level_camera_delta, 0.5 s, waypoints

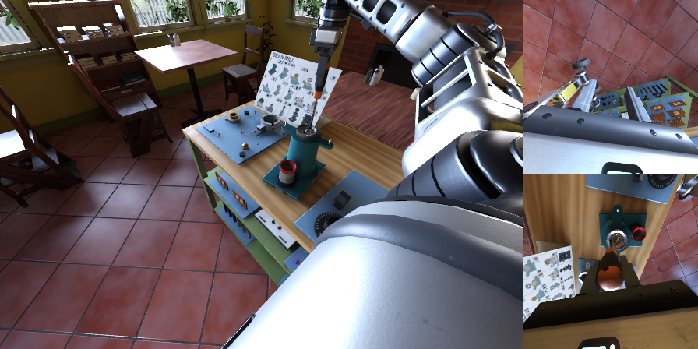R 169 208 570, 0 100 0, -42 0 -91, 33. L -392 338 -3, 0 100 -1, -21 1 98, 52. Base. Head -42 47. Camera 1341, 0 73 68, 100 0 0

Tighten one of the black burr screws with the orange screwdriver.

R500500501500366500488 L500500500
